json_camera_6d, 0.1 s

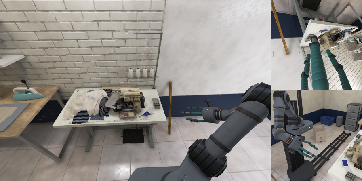R 388 175 776, -52 14 85, -53 72 -44, 81. Base. Camera 1597, 0 -77 -64
{"arm": {"position": [0.388, 0.175, 0.776], "rotation": [0.670, 0.680, 0.298, -0.534, 0.720, -0.442], "gripper": 0.081}, "base": [0.000, 0.000, 0.000]}

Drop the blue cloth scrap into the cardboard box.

{"arm": {"position": [0.342, 0.175, 0.798], "rotation": [0.763, 0.574, 0.297, -0.446, 0.800, -0.400], "gripper": 0.044}, "base": [0.000, 0.000, 0.000]}
